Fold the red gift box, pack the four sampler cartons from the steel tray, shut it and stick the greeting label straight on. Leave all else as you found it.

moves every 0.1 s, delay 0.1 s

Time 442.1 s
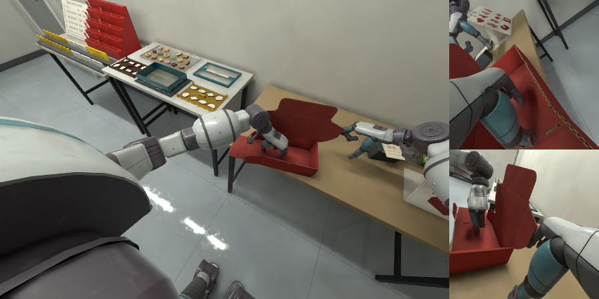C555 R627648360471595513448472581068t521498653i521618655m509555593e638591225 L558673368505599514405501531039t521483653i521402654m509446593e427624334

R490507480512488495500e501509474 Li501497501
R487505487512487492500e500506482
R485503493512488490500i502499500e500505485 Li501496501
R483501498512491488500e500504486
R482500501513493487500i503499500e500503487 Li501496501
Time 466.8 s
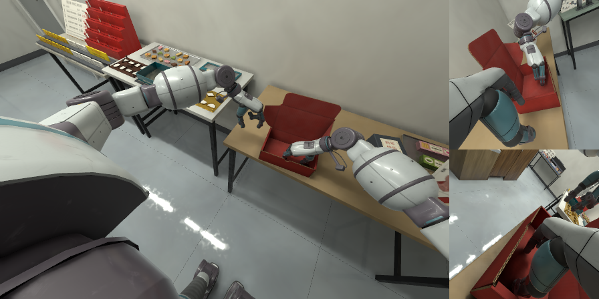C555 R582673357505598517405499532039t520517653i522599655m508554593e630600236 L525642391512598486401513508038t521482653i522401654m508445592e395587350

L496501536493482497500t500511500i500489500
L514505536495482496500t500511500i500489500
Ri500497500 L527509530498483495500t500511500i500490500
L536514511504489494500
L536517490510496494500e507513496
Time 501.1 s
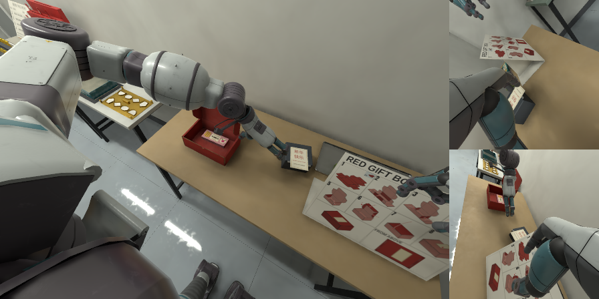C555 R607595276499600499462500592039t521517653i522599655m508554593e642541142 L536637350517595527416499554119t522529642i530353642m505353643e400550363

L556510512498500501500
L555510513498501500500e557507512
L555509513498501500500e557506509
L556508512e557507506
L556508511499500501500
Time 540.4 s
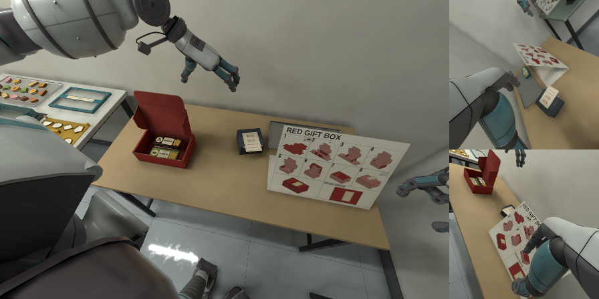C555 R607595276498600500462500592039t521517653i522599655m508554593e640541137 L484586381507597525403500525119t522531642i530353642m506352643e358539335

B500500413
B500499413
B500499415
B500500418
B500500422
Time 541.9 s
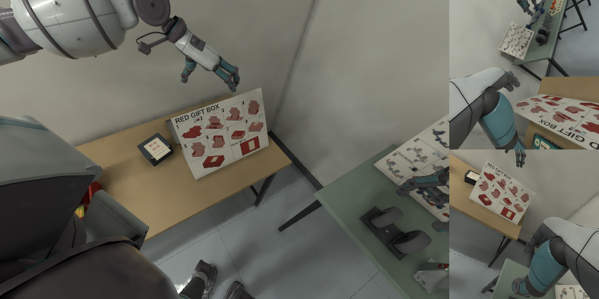C555 R607596276498600500462500592039t521517653i522599655m508554593e642541142 L484586381506597525403500525119t522531642i530353642m506352643e354539331

hold
hold
hold
L502504522499493500500
L504508544498487500500
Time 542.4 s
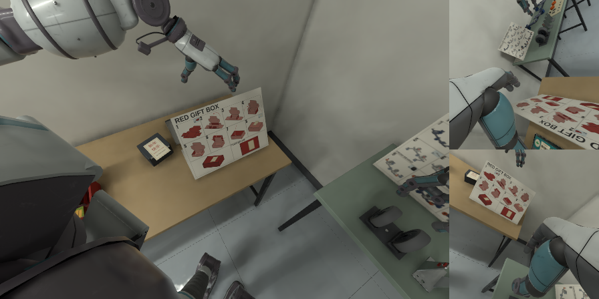C555 R607595276498600500462500592039t521517653i522599655m508554593e642541142 L484586381507597525403500525119t522531642i530353642m506352643e355539332

L505510557497483500500
L506511558497483500500
L506510557498483500500
L505510555498483500500
L504510555498483500500e524502521
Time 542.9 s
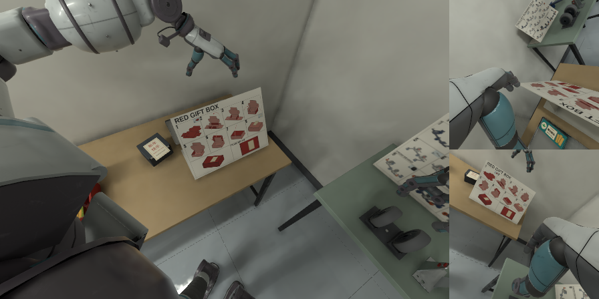C555 R607595276498600499462500592039t521517653i522599655m508554593e642541142 L487591409500598520400501496119t522531642i530353642m506352643e366542342

L504514554498483500500
L504523549499484500500
L504535542499486500500
L503544532500489500500
L502550524500491500500
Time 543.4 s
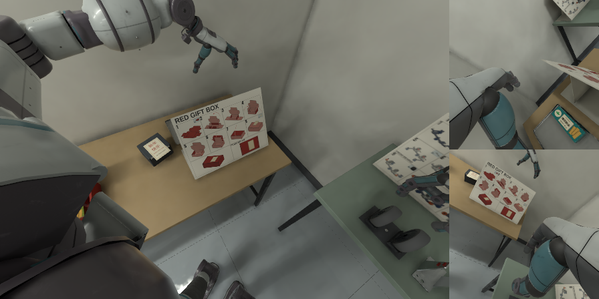C555 R607596276498600500462500592039t521517653i522599655m508554593e642541142 L489603434495599514405500469119t522531642i530353642m506352643e378546351

L501554519501492500500e512513507
L501555517501493500500e513513507
L503555512500494500500e513515506
L504556506500495500500e512518505
L505557498e510518503
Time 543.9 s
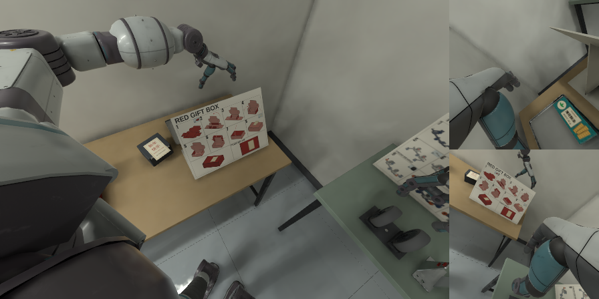C555 R607595276499600500462500592039t521517653i522599655m508554593e642541142 L490627442494599512409500458119t522531642i530353642m506352643e384552355

L506556491501499500500e508519501
L507555487e508518501
L506553486
L504535491
hold
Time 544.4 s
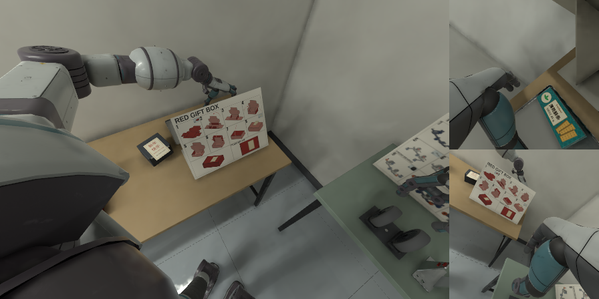C555 R607596276498600500462500592039t521517653i522599655m508554593e642541142 L493657437493599512410499456119t522531642i530353642m506352643e390563356

hold
hold
hold
hold
L505511492
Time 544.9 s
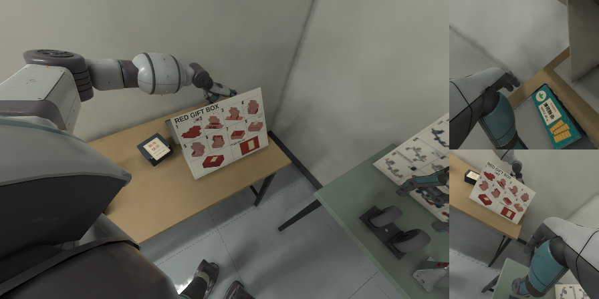C555 R607595276498600500462500592039t521517653i522599655m508554593e642541142 L493658437494599512410500456119t522531642i530353642m506352643e390563356

L509521483
L510527479
L508523484
L507521488
L504520490
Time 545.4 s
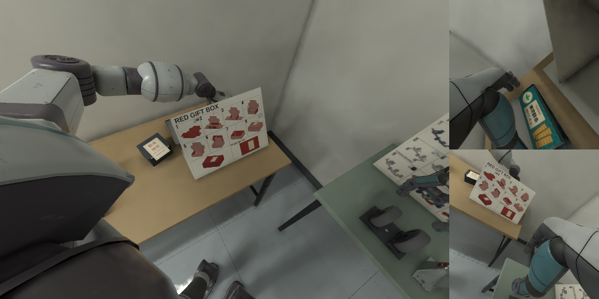C555 R607595276498600500462500592039t521517653i522599655m508554593e642541142 L497668430494599512410500456119t522531642i530353642m506352643e391568355

L498514492
L492507493
L492502496
hold
hold
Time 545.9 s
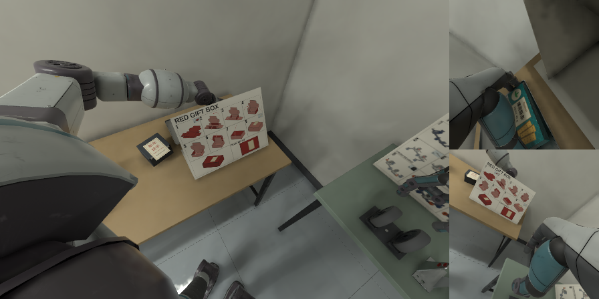C555 R607595276498600500462500592039t521517653i522599655m508554593e642541142 L495673426494599512410500456119t522531642i530353642m506352643e390569354

Lt500498501i500502502m500502502
Lt500494503i500506504m500505504
Lt500491505i500509506m500508506
Lt500490506i500511507m500510507
Li500511507m500511507
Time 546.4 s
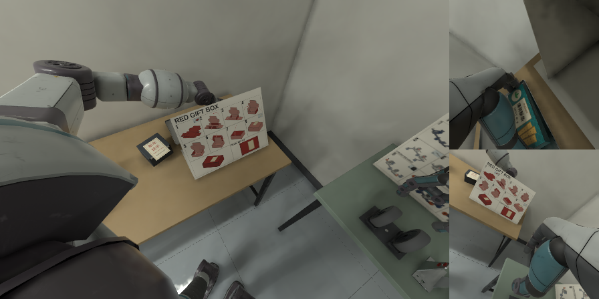C555 R607596276498600500462500592039t521517653i522599655m508554593e642541142 L495673426494599512410500456119t522526645i530358646m506357647e390569354

Lm500506503
Lt500495503i500507504m500507503
Li500507503m500506502
hold
Lt500494502i500507503
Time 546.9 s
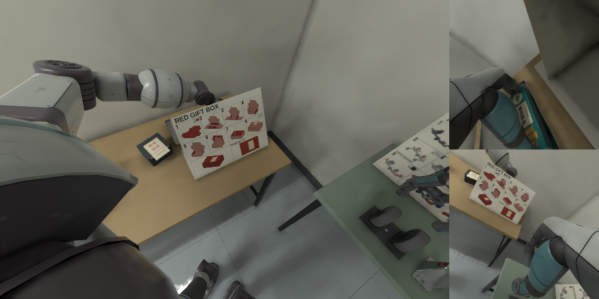C555 R607596276498600500462500592039t521517653i522599655m508554593e642541142 L496672427494599513410500456119t522521649i530366652m506367654e389569354

hold
hold
Li500505502
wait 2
L499500500
L499497500
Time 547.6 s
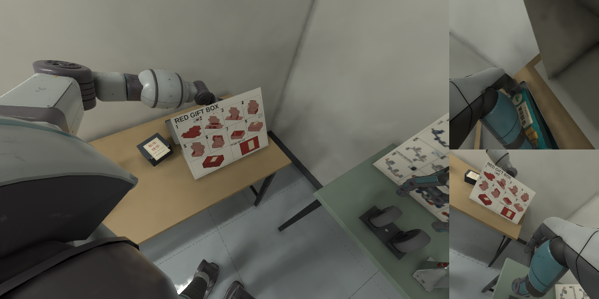C555 R607596276498600500462500592039t521517653i522599655m508554593e642541142 L496672427494599513410500456119t522520649i530369653m506367654e389569354

L499493500e499493501
L499488501
L497484506
L494483510
L493482515
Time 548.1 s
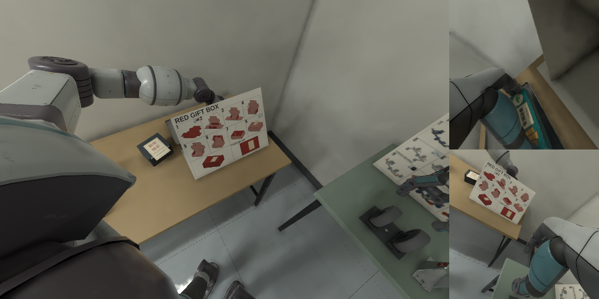C555 R607596276498600500462500592039t521517653i522599655m508554593e642541142 L495668427494599512410500456119t522520649i530370653m506368654e389566354

L493483515
L495489510
hold
hold
hold
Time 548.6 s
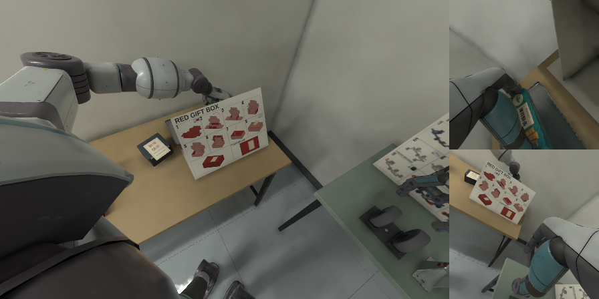C555 R607596276498600500462500592039t521517653i522599655m508554593e642541142 L492662433494599512410500456119t522520649i530370653m506368654e388564354

hold
L498478508
L496457516
L495442521e494479501
L496445518e497480502
L496444515500501500500e496481501
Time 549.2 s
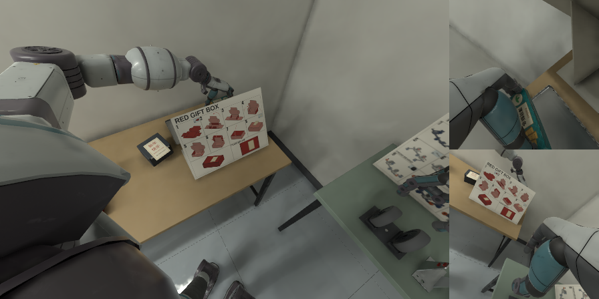C555 R607596276498600500462500592039t521517653i522599655m508554593e642541142 L491645439494599513410500456119t522520649i530370653m506368654e386557355

L496442510500502500500e493482499
L496444498500504500500e489482496
L498444488501506500500
L499442483501508500500
L499445479501509501500
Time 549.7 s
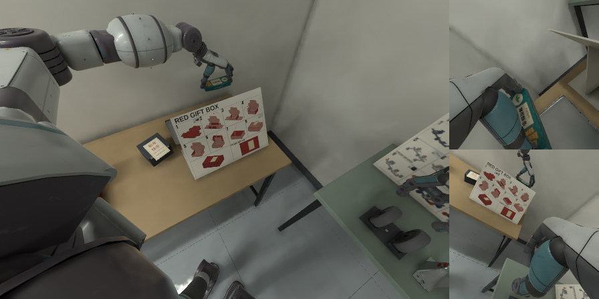C555 R608595276498600500462500592039t521517653i522599655m508554593e642541142 L489616439495599515408501462119t522520649i530370653m506368654e380548352

L498449474501510501500
L498454468501511500500
L496467458501513500500
L496478448502516500500e476490481
L495488442502518501500e476491480
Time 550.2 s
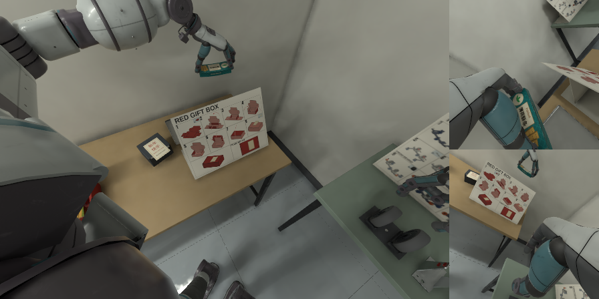C555 R607596276498600500462500592039t521517653i522599655m508554593e642541142 L488594423498598519402501481119t522520649i530370653m506368654e369543345

L495489442502518501500
L495491442501518501500
L496490442501517500500
L496491441501518500500
L495492445502517500500
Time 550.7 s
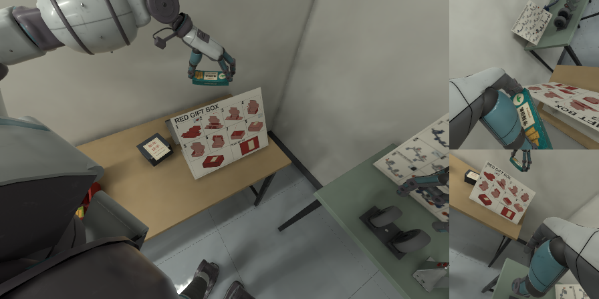C555 R607595276498600500462500592039t521517653i522599655m508554593e642541142 L485588396503597524400500509119t522520649i530370654m506368654e359540336

L497495464501511500500
hold
L501501499
hold
hold
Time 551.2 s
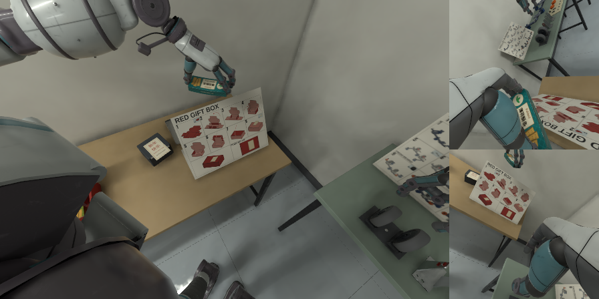C555 R607595276498600500462500592039t521517653i522599655m508554593e642541142 L484586381507596526403500525119t522520649i530370654m506368654e355539331

L500500500499500500500
hold
B500500502
L500500500 B499501509
B498501518
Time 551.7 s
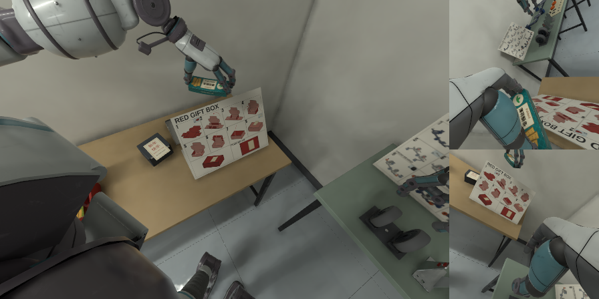C555 R607595276498600500462500592039t521517653i522599655m508554593e642541142 L484586381507597525403500525119t522520649i530370654m506368654e355539331

B497502528
B496502538
B495503547
B494503556
B494504563
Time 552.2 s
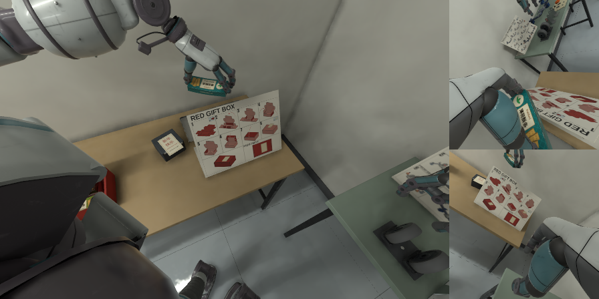C555 R607595276498600500462500592039t521517653i522599655m508554593e642541142 L484586381506597525403500525119t522520649i530370654m506368654e355539331

B493504570
B493504575
B492504579
B491505583
B491505586
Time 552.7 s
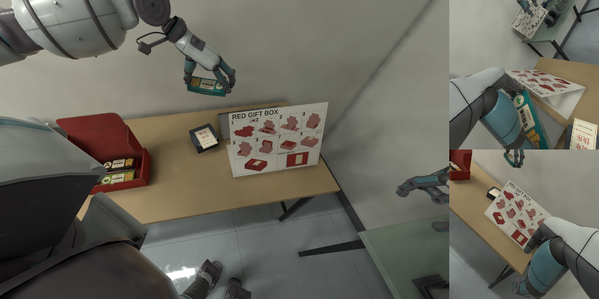C555 R607596276498600499462500592039t521517653i522599655m508554593e644541147 L484586381507597525403500525119t522520649i530370654m506368654e351539327

B491505587
B491504587
B491505585
B492505583
B492504579
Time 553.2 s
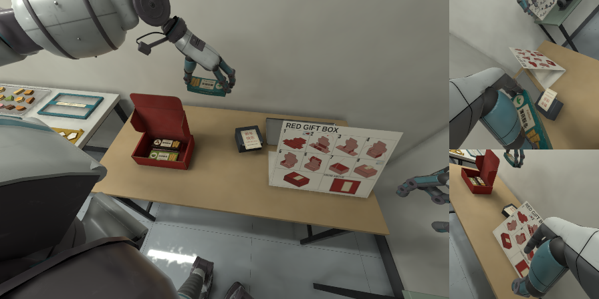C555 R607596276498600499462500592039t521517653i522599655m508554593e644541147 L484586381507597525403500525119t522520649i530370654m506368654e351539327

B492504575
B493504569
B494504563
B495503555
B495503547
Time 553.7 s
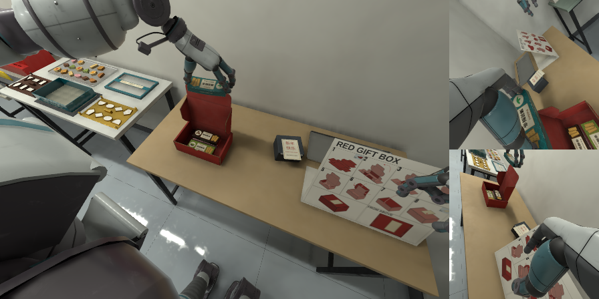C555 R607595276498600499462500592039t521517653i522599655m508554593e643541145 L484586381507597525403500525119t522520649i530370654m506368654e353539328

B496502537
B497501528
B498501518
B499501509
L501500500500500501500
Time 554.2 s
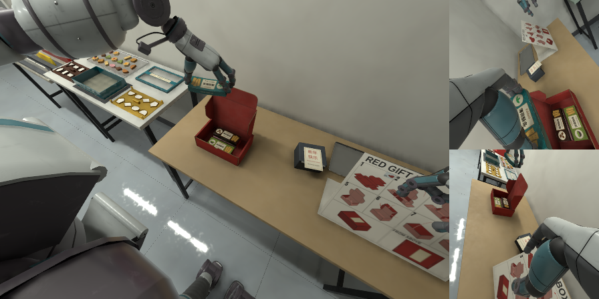C555 R607595276498600499462500592039t521517653i522599655m508554593e642541143 L484586381507597525403500525119t522520649i530370654m506368654e355539331

hold
hold
hold
hold
L510516494499504501500
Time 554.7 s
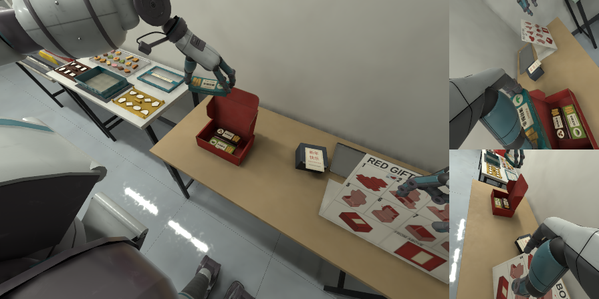C555 R607595276498600500462500592039t521517653i522599655m508554593e642541142 L484586381506597525403500525119t522520649i530370654m506368654e355539331

L519533489497509501500
L523545487496511502500
L519545491497510501500
L512548493497509501500
L505549496497508501500
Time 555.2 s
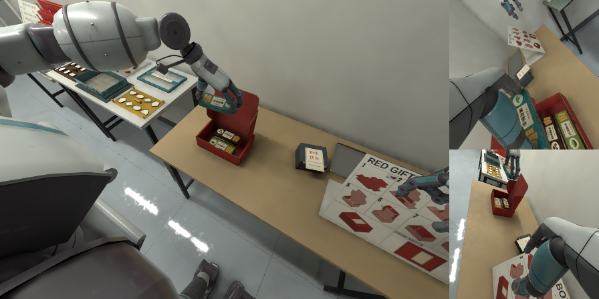C555 R607596276498600499462500592039t521517653i522599655m508554593e642541142 L492604376507598519408499539119t522520649i530370654m506368654e361543338

L502550497498507501500
L501550499498506500500e510511508
L501550499498506500500e512511509
L502549500498506501500
L502551499498506501500
